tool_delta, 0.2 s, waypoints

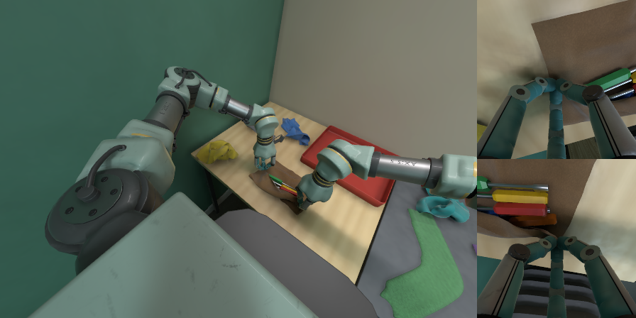R 227 532 239, -6 100 -2, 48 1 -88, 0, tips 0 -8 148, 6 5 149, -7 5 148. L 114 574 427, 10 99 -9, 88 -13 -47, 0, tips 0 5 146, 6 -4 147, -6 -4 146. Base. Camera 590, 0 77 64, 100 0 0

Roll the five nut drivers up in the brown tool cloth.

R508501491501494506504t500514492i482488488m516490489 L500500501t500489494i487509491m513509492 B500500500
